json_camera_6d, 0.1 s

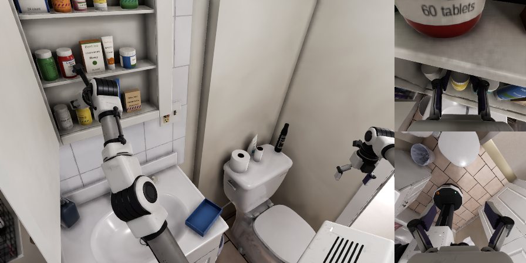R 606 196 942, -7 80 60, 98 16 -10, 96. L -408 -102 839, -66 6 75, 68 -39 62, 45. Camera 1867, 7 -80 -60
{"right": {"position": [0.606, 0.196, 0.942], "rotation": [0.175, -0.578, 0.797, 0.982, 0.163, -0.097], "gripper": 0.096}, "left": {"position": [-0.408, -0.102, 0.839], "rotation": [-0.335, -0.917, -0.218, 0.677, -0.395, 0.621], "gripper": 0.045}}

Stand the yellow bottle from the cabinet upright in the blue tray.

{"right": {"position": [0.606, 0.196, 0.941], "rotation": [0.175, -0.579, 0.797, 0.982, 0.164, -0.096], "gripper": 0.096}, "left": {"position": [-0.408, -0.101, 0.838], "rotation": [-0.335, -0.915, -0.225, 0.677, -0.399, 0.618], "gripper": 0.005}}
